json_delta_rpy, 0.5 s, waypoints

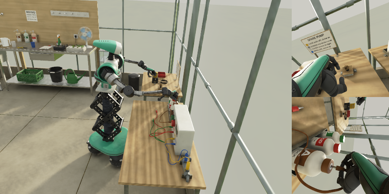R 726 -289 207, 77 1 -64, -1 100 1, 0, tips 15 38 104, 18 61 107, 6 45 62, -10 44 55, -22 42 51. L 471 286 205, 28 -25 -92, -93 -30 -20, 14, tips 18 -26 106, 17 -67 108, 7 -43 74, -10 -40 66, -22 -39 59. Base. Camera 466 -2036 1111, -3 89 -45, 100 5 5

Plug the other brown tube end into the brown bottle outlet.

{"right": {"position": {"x": 1.8, "y": -1.0, "z": -27.8}, "rotation": {"roll": -0.4, "pitch": 0.9, "yaw": 0.2}, "thumb": {"thumb_x": 7.6, "thumb_y": 27.7, "thumb_z": -22.0}, "index": {"index_x": 7.1, "index_y": -30.4, "index_z": -23.5}, "middle": {"middle_x": 0.0, "middle_y": 0.0, "middle_z": 0.1}, "ring": {"ring_x": -0.1, "ring_y": 0.1, "ring_z": -0.2}, "little": {"little_x": 0.4, "little_y": 0.9, "little_z": -0.3}}, "left": {"position": {"x": 2.9, "y": -0.6, "z": -0.8}, "rotation": {"roll": 0.1, "pitch": 0.0, "yaw": 0.4}, "thumb": {"thumb_x": 0.0, "thumb_y": -0.2, "thumb_z": -0.1}, "index": {"index_x": 0.4, "index_y": 0.0, "index_z": 0.5}, "middle": {"middle_x": 0.0, "middle_y": 0.0, "middle_z": -0.1}, "ring": {"ring_x": 0.0, "ring_y": 0.0, "ring_z": -0.2}, "little": {"little_x": 0.2, "little_y": 0.0, "little_z": 0.1}}, "base": {"forward": 0.0, "left": -0.2, "turn_left": 0.0}}
